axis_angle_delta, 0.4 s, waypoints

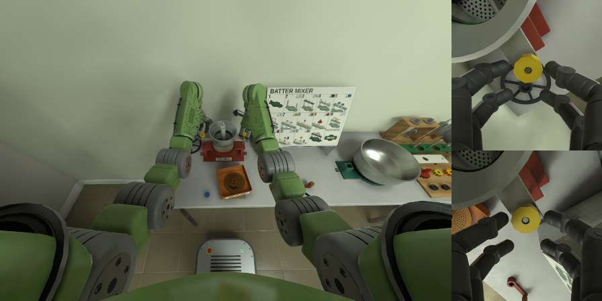R 645 -119 190, 0 0 -100, 87 -50 0, 38, tips 18 -27 146, 18 27 147, -18 24 146, -18 -24 146. L 662 138 192, 0 0 -100, -83 55 0, 37, tips 19 27 147, 18 -26 146, -18 -24 146, -18 24 146. Base. Head 0 55. Camera 109 0 812, 57 0 -82, 0 -100 0

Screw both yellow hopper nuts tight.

right position: 0.6 -0.2 0.0; rotation: 0.00 0.01 1.00 22.0; gripper: 3.7; thumb: 0.0 0.0 0.0; index: 0.0 0.0 -0.1; middle: 0.0 0.2 0.0; ring: 0.0 -0.2 0.1
left position: -0.8 0.3 0.0; rotation: 0.00 0.00 1.00 24.7; gripper: 3.7; thumb: 0.0 0.0 0.0; index: 0.0 0.0 0.0; middle: 0.0 -0.2 0.1; ring: 0.0 0.2 0.1
base: 0.0 0.0 0.0
head: 0.1 0.0
